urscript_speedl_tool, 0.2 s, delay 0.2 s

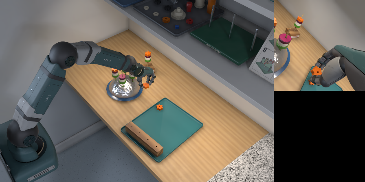R 36 1156 1240, 2 100 1, 76 -2 65, 26, tips 15 25 125, 21 65 126, 4 67 125. Camera 1316, 0 70 72, 100 1 0

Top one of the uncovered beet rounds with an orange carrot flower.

speedl(in_tool([0.193, 0.052, -0.111, 0.00, 0.01, -0.30]), a=5)
rq_move(227)
set_thumb([0.000, 0.000, 0.000])
set_index([0.000, 0.000, 0.000])
set_middle([0.000, 0.000, 0.000])
